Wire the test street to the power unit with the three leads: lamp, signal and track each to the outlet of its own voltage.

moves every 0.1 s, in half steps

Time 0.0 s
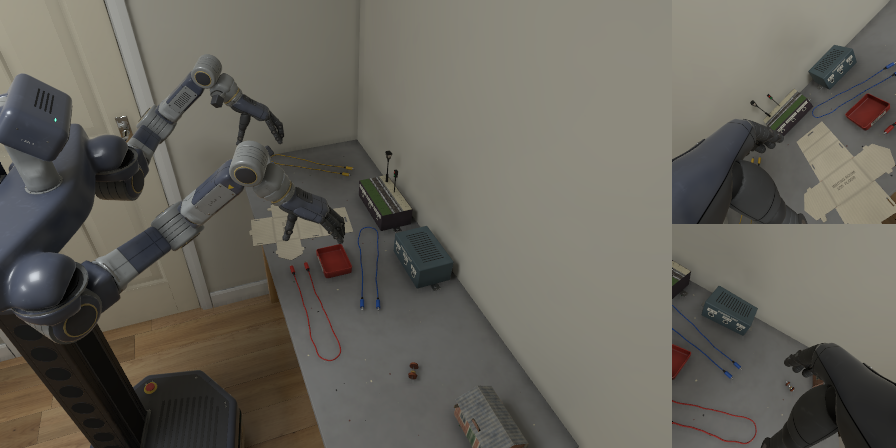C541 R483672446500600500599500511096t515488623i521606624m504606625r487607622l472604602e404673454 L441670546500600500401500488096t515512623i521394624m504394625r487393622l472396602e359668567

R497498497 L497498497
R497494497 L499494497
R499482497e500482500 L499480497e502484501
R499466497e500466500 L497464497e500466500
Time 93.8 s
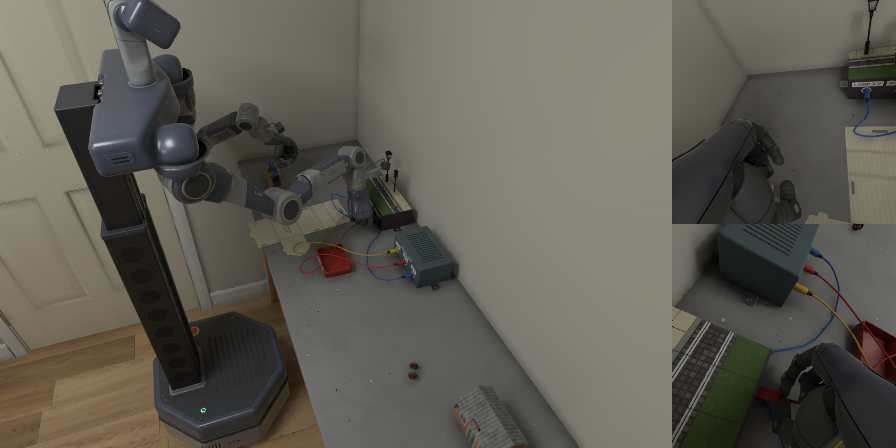C541 R521748546508594532517530406000t516537607i520552608m506545563r490543556l478542551e458694499 L456719587516596478441491419010t518471606i518435607m507457575r490460566l479461560e370709601

R505496503t503518488i502483487r500500501l500500501
R507496504t505523484i505479483
R511494505
R516494508r500500499l500500499
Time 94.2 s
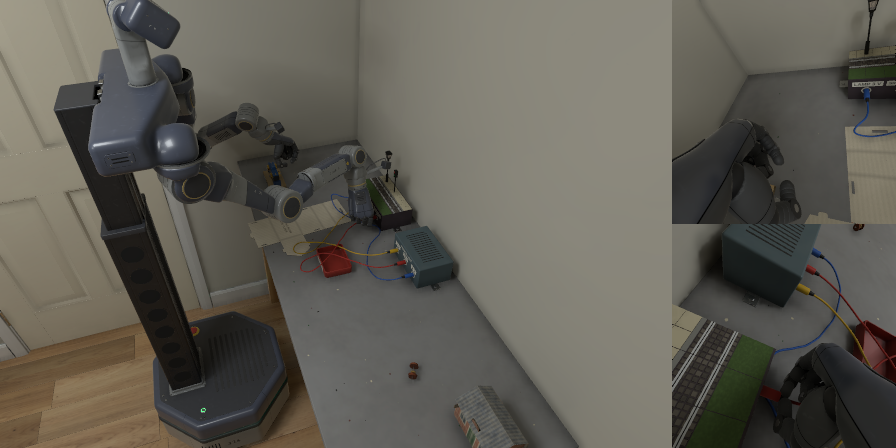C541 R521748547508594532517530406000t516538607i519552608m506545563r490543557l478542552e459693500 L455719587516596478441491419010t518471606i518435607m507457575r490460566l479461560e370709601

R518494509m500500499
R516494508
R517494507
R518494505
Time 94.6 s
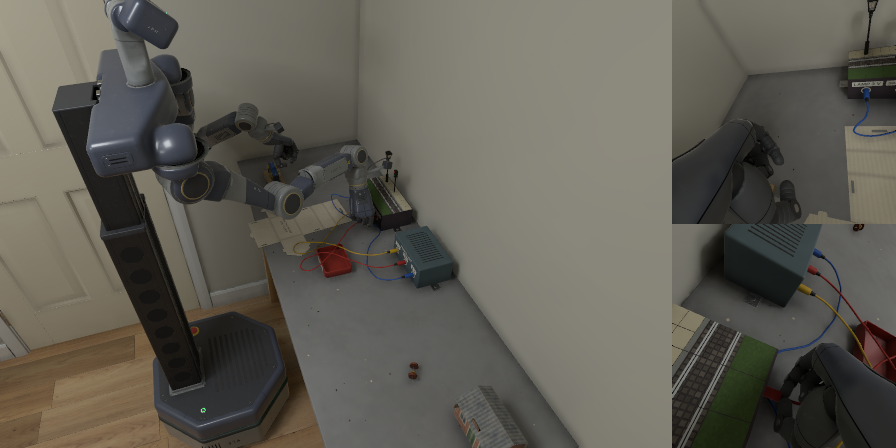C541 R522748547507595531516530406000t515538606i519552608m507545562r490542556l478542551e460691501 L455718586516596478441492419010t518471606i518435607m507457575r490460566l479461560e370709601

hold
hold
R504494501t506524482i506477480r500501500
R492496497
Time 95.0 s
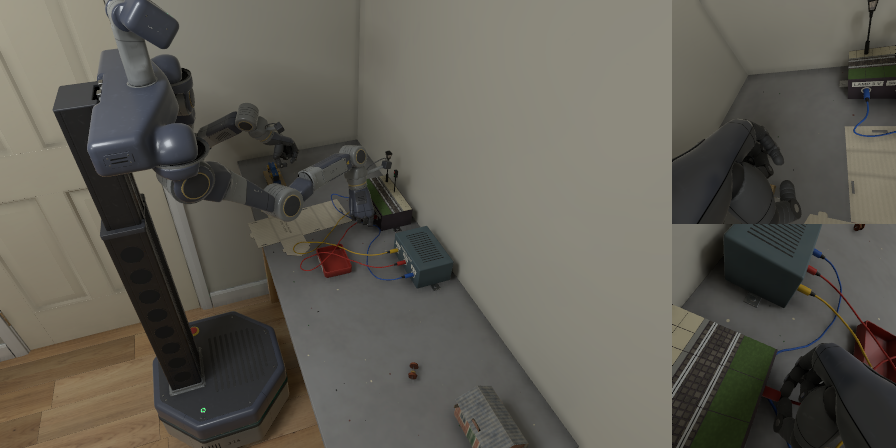C541 R522748547508594532517531406000t516538607i519552608m507545562r490543556l478542551e459692501 L456719587516596478441491419010t518471606i518435607m507457575r490460566l479461560e370709601

R491498496t505517488i504484487m500500502r500499502l501500501
Rt503504497i501499496m500499507r500498506l501499503
Rt502493500i499511499m500500507r500499506l501498507
Rt501490502i498513500m500499509r500499504l500498504
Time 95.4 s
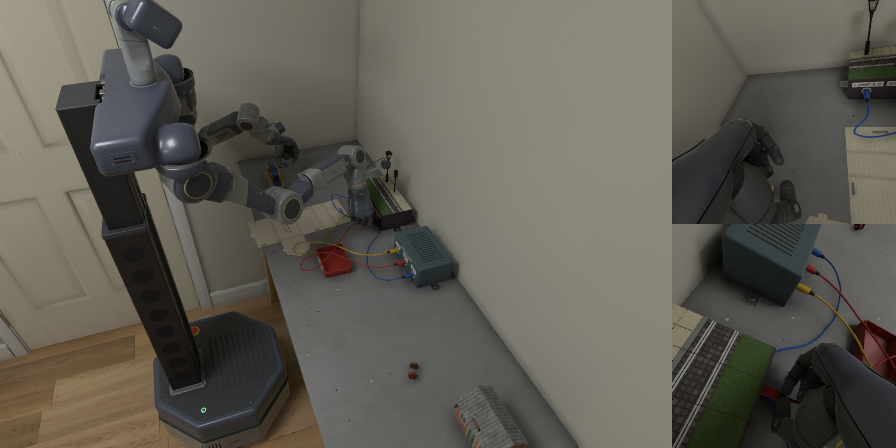C541 R521747547508594532517531406000t518536606i519558607m507544569r490541561l478540556e458694500 L456719587516596478441491419010t518471606i518435607m507457575r490460566l479461560e370709601

Rt500489502i498513501r500500502
Rt500495500i499505501r500500502l500500502
R499500497r500500502
Rt500501499i500498500r500500502
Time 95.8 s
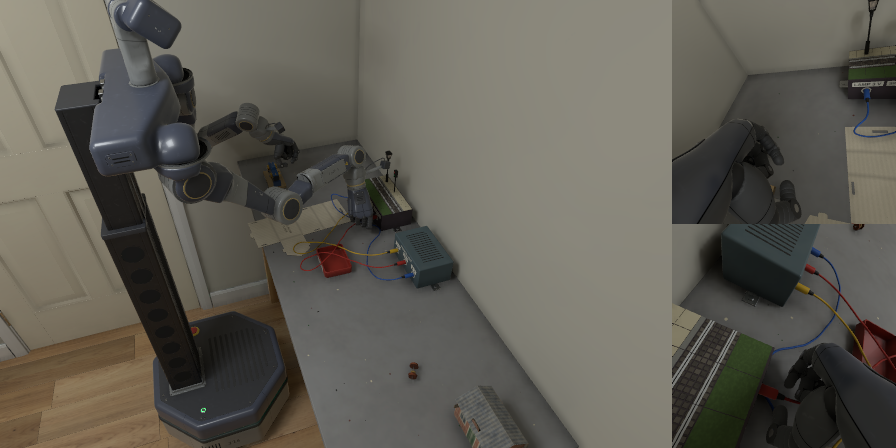C541 R521748547508594532517530406011t518528607i517566608m507543574r490541564l478540558e458694499 L456719587516596478441491419010t518471606i518435607m507457575r490460566l479461560e370709601

Rr500500502l501500501
Rl501500501
Rr500499501
R499498497r500499501
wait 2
R498490499l500499501
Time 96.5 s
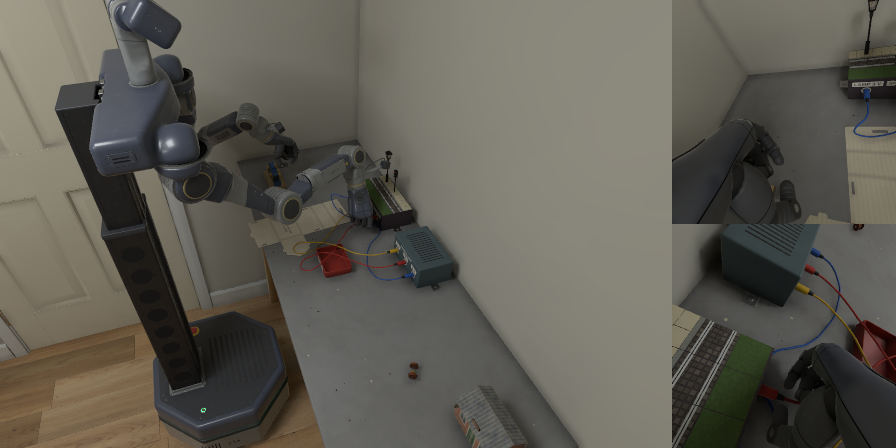C541 R521747547508594532517530406010t518529607i517565608m507543574r490540566l479540559e458694499 L456719587516596478441491419010t518471606i518435607m507457575r490460566l479461560e370709601

R497482498
R495476497
R493474493501498498500
R487468477499490490500
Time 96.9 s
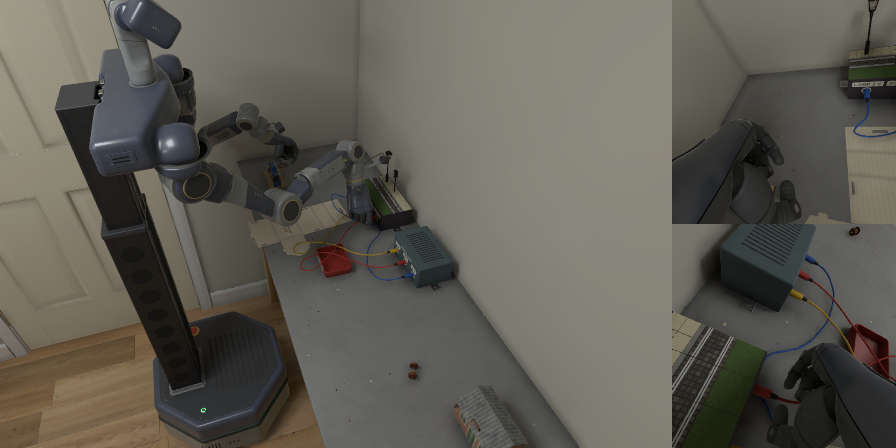C541 R520743547509594533517531406010t518529607i517565608m507543574r490540566l479539560e458694499 L456719587516596478441491419010t518471606i518435607m507457575r490460566l479461560e370709601

R475464457498482482500
R469462439499478473500
R465460426501476469500e449566414
R462464417501474469500
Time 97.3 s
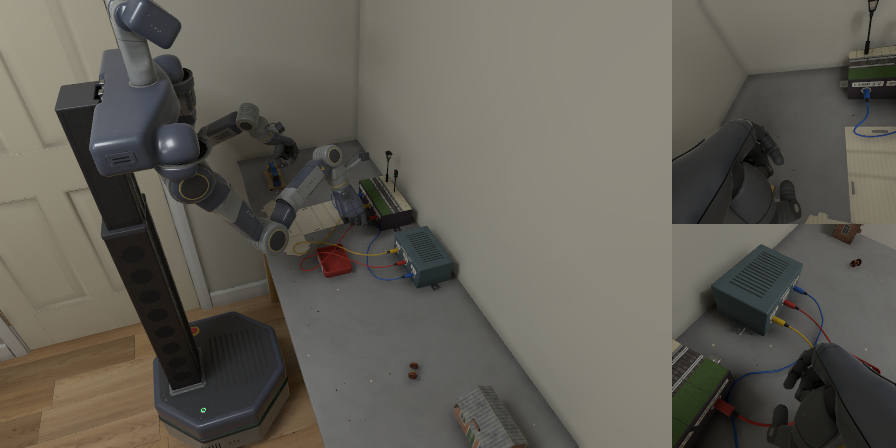C541 R515734535521592534537525411010t518529607i517565608m507543574r490540566l479539560e449708483 L456719587516596478441491419010t518471606i518435607m507457575r490460566l479461560e370710601

R461468414502474468500
R461474421502480472500
R464482435501486477500
R469488456501492484500
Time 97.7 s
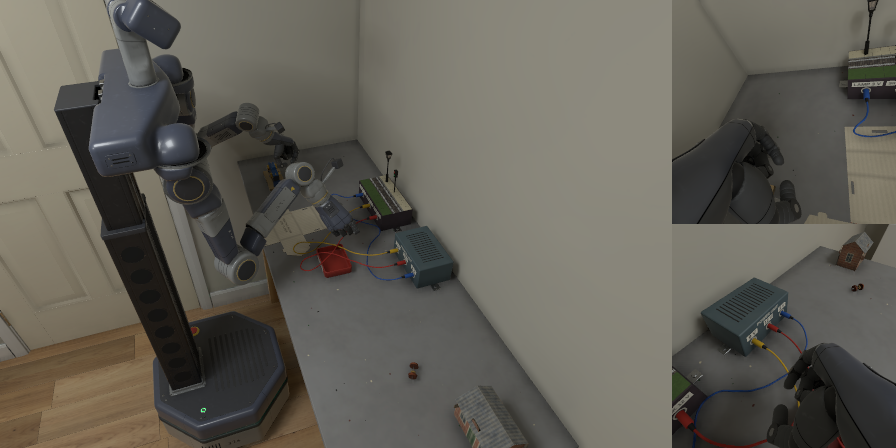C541 R507728518533585540555517418010t518529607i517565608m507543574r490540566l479539560e430718468 L456719586516596478441491419010t518471606i518435607m507457575r490460566l479461560e370710601

R473492472499498490500
R483496486499500494500
R494498494
hold
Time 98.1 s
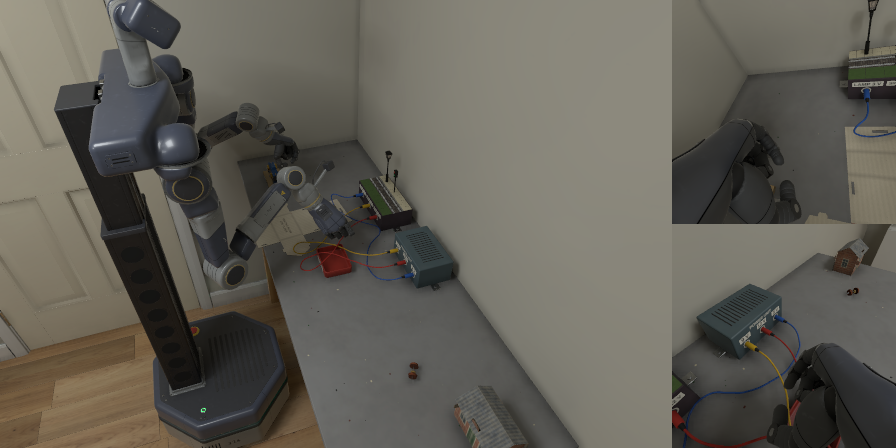C541 R503727514537584540557514419010t518529607i517565608m507543574r490540566l479539560e423719465 L456719587516596478441491419010t518471606i518435607m507457575r490460566l479461560e370710601

hold
hold
hold
hold
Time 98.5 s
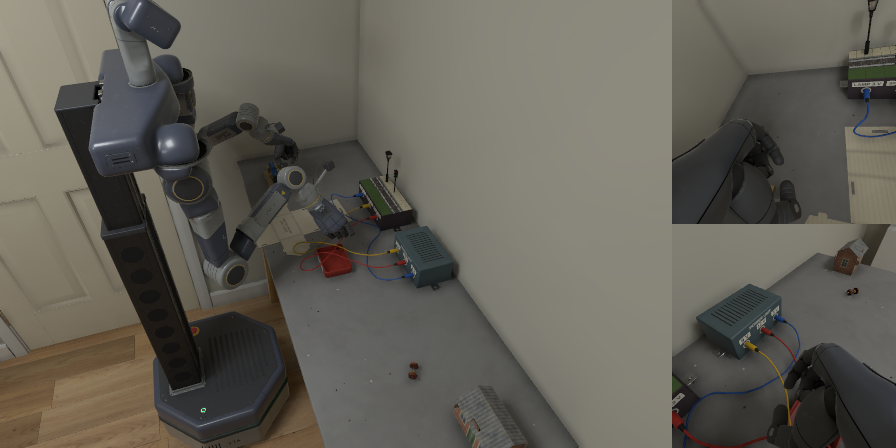C541 R503727514537584540557514419010t518529607i517565608m507543574r490540566l479539560e423719465 L456719587516596478441491419010t518471606i518435607m507457575r490460566l479461560e370710601

hold
hold
hold
hold
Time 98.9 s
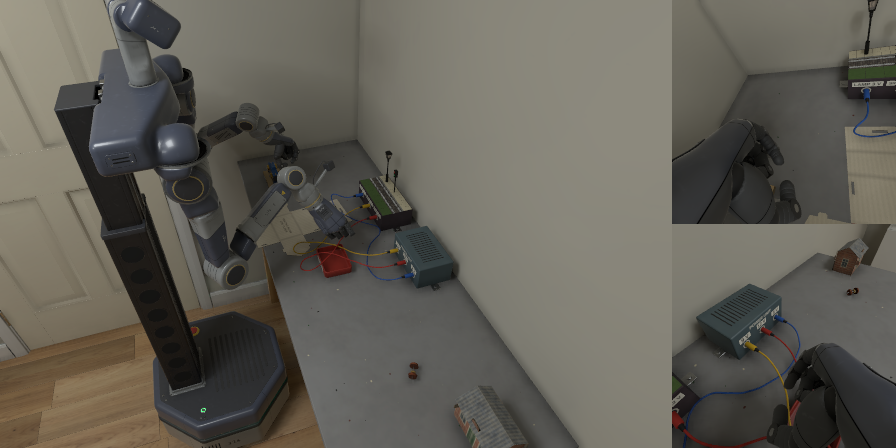C541 R503727514537584540557514419010t518529607i517565608m507543574r490540566l479539560e423719465 L456719587516596478441491419010t518471606i518435607m507457575r490460566l479461560e370710601

done
